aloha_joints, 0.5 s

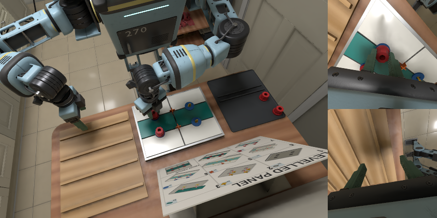R joints 115 74 -88 125 91 -91 -40, 400 -346 106, 2 1 -100, -100 0 -2, 81. L joints 112 0 -93 86 86 -87 112, 445 -84 56, 1 -1 -100, -43 90 -1, 28. Torso joints 420. Base. Camera 811 -108 701, -50 9 -86, 30 95 -7
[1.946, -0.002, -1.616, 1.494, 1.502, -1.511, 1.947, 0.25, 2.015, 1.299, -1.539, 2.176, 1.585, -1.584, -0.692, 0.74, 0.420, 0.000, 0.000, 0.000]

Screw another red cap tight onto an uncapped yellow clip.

[1.963, -0.004, -1.636, 1.487, 1.528, -1.492, 0.758, 0.00, 2.015, 1.299, -1.539, 2.176, 1.586, -1.585, -0.692, 0.74, 0.420, 0.000, 0.000, 0.000]
